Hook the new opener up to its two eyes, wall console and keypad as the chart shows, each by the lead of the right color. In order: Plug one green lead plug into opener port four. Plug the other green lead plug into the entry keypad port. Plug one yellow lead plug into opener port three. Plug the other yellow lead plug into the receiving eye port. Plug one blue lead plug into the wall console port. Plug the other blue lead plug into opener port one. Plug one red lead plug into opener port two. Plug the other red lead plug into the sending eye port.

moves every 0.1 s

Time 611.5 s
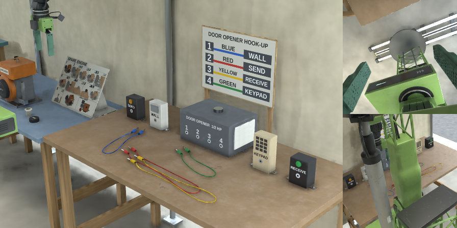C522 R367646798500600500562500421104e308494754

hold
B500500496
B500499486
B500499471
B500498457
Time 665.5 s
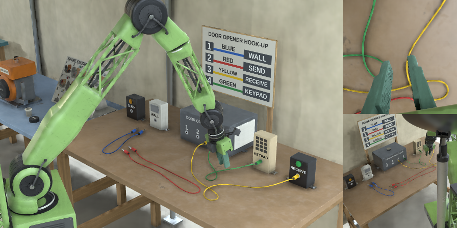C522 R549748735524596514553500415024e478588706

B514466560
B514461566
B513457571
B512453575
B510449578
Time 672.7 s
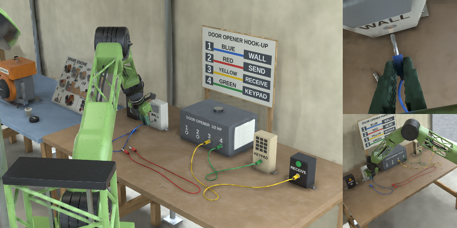C522 R466758862526593526570500429012e442626756

hold
hold
hold
R501500501
R502500503500500499500
R503501504
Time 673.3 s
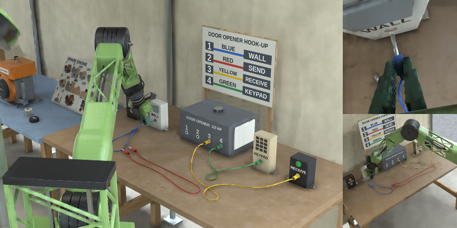C522 R466758862527593526571500429012e442626756

R504500504
R505500504
R504500503
R504501504
R505500504
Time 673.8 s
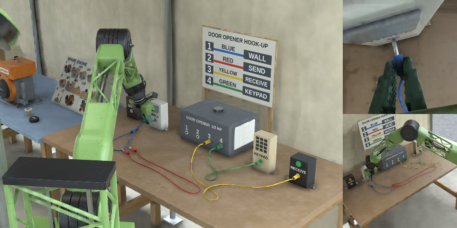C522 R468758864527593526571500429012e443628757

R505500504
R504500504
R505500505
R505500505
R504500504
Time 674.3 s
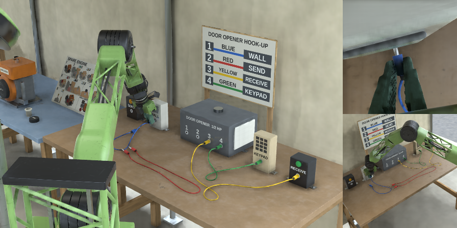C522 R470758866527593526571500429012e445630758

R505500505
R506500506
R507500507
R506501507
R506501506
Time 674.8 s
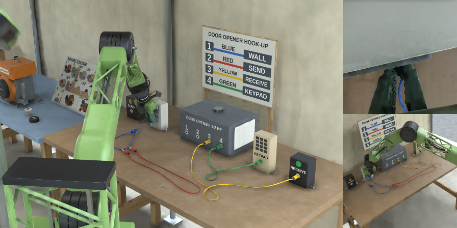C522 R473758868526593526570500429012e446631759

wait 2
R502500502
R500500501
R500500500
R499500499
hold
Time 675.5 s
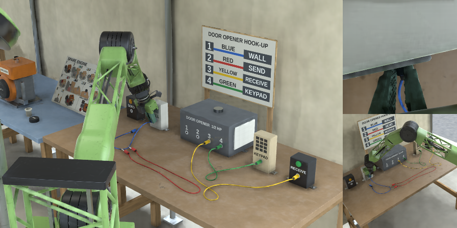C522 R473758868526593526571500429012e446631759

R499500499500500500500
hold
hold
R500500500
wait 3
R499500500500500500512
hold
hold
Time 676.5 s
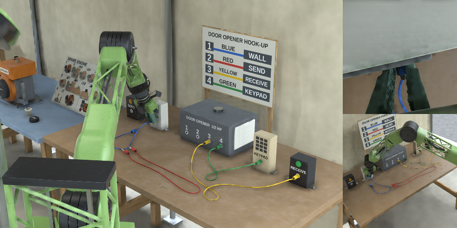C522 R472758868527593526571500429017e446631759

hold
hold
R495494496
R489486491
R477482486500495500500
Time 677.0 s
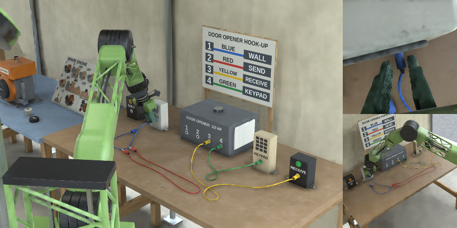C522 R470756867526593526571500429025e444628757

R466484483500489500500
R459489480500485500500
R456492481500483500500
R462496484500486500500
R471498488499491500500
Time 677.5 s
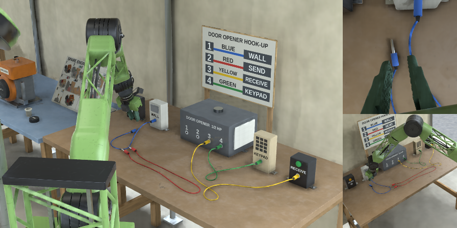C522 R450750857520592533586500449025e435616749

R484499493499495501500
R494500498
hold
R500500500500500500500
hold
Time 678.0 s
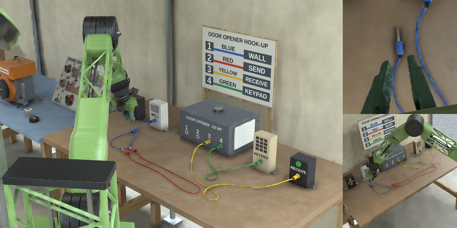C522 R446750855518593533588500453025e433614748

hold
R502509504500502500500
R503518508500505500500
R505526511500509500500
R505527510500510500500
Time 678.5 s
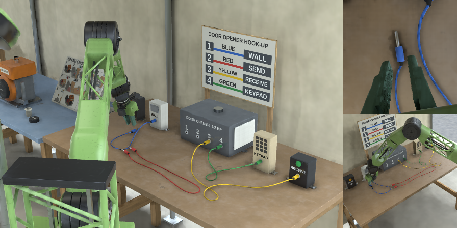C522 R447758858520593531583500445024e433620752

R504527508500507500500
R503524505500504500500
R502517502
R501512502
hold
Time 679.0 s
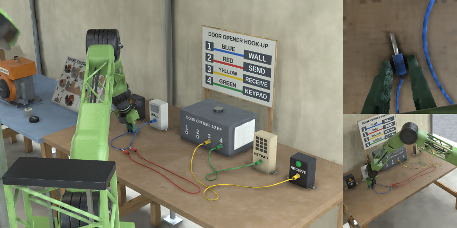C522 R448767860522593530580500441024e433629758

hold
R500502500500500500490
R500502500500500500490
R500501501500500500478
hold
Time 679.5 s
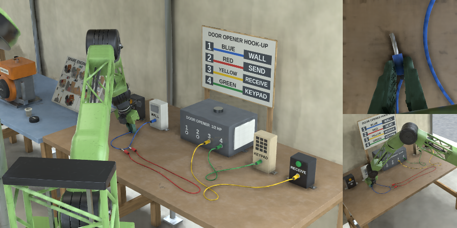C522 R448768861522593530580500441013e433629758

R500500500
hold
hold
hold
R500487499
R501473496
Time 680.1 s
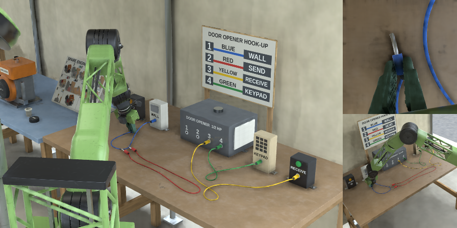C522 R448768860522593530580500441012e433628757

R501465481500501500500
R503470464500502500500
R510482450500503500500
R519496443499503500500
R530505444499504500500
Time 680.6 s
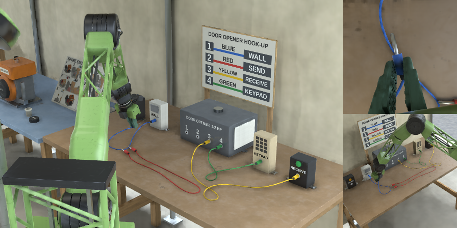C522 R453754841523593530578500438012e435610744

R539504449499505500500
R548505456499505500500
R554506462499504500500
R559504473499504500500
R561503485500504500500
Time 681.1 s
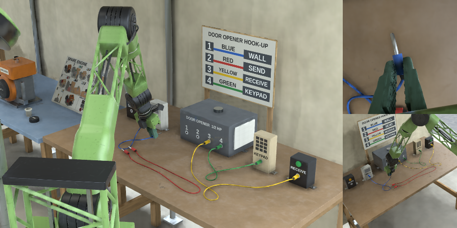C522 R480756819525593527573500432012e452603736

R558504498500503500500
R551504508500502500500
R537503513
R523503513
R510501509
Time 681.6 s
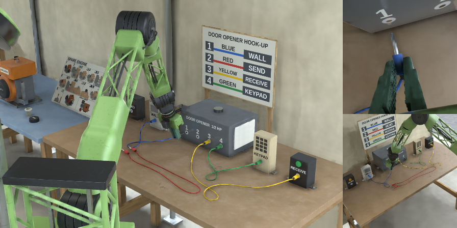C522 R503758823526593526571500429012e467608738

hold
hold
hold
hold
R501500501
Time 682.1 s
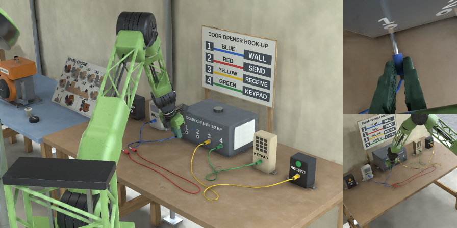C522 R503758824526593526571500429012e467609738

R503500502
R504500503
R504500504
R504500504
R504500504
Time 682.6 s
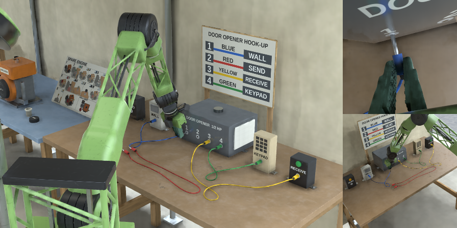C522 R506758826526593526571500429012e468610739

R504500504
R505500505
R504500504
R504500504
R504500505
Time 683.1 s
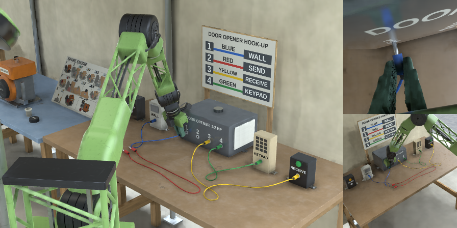C522 R508758827526593526571500429012e469611739

R505500505
R505500505
R505500505500500500500
R506500507
R507500508
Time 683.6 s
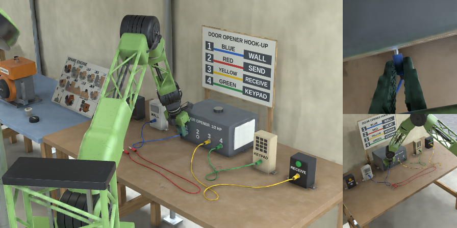C522 R509758829526593525570500429012e470612740

R507500507
R506500506
hold
hold
R502500503
R501500501
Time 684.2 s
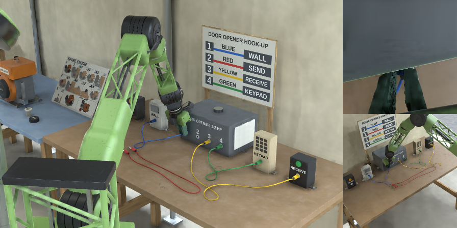C522 R510758830526593525570500429012e471613741

R500500500
R499500499
hold
hold
hold
R500500500
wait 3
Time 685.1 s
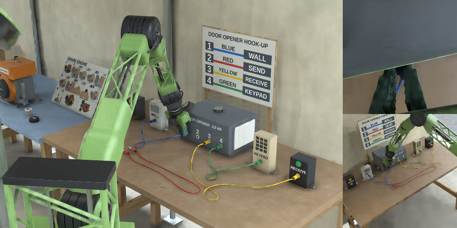C522 R510758830526593526571500429012e471613741

R500500500500500500512
hold
hold
hold
R497496498
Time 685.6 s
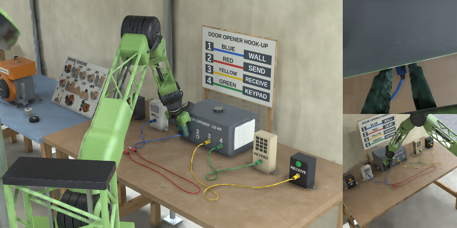C522 R510758830526593526571500429024e471613741

R491487492500499500500
R484481487499495501500
R478482483498488502500
R474488482496483503500
R472491483496481503500
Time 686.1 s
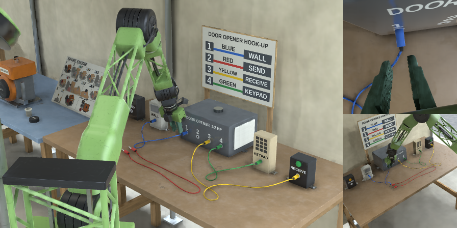C522 R501751823520594527581500441024e467604734

R473495485496479503500
R474498486496478502500
R474500487496478502500
R473500489497477501500
R474500489498476501500
